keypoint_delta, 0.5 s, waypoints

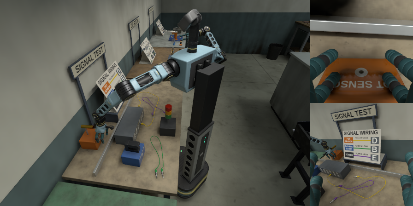R 263 430 1589, -92 16 -35, -32 21 92, 112, tips 19 -66 131, 19 66 131, -19 66 131, -19 -66 131. L -400 906 836, -12 99 1, -11 0 -99, 61, tips 19 39 131, 19 -39 131, -19 -39 132, -19 39 132. Base. Camera 973, -1 59 81, 100 3 0

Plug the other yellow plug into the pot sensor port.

R499500500 L513462498500501495500501504t500500500i500500500m500500499r500501500
